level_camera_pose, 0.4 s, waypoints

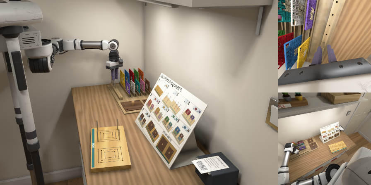R -164 596 1694, 0 100 0, -67 0 -74, 18. Base. Camera 702, 0 38 92, 100 0 0
R459649673500600500433500426018 B500500500

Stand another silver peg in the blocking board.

R459649675500600500433500426018
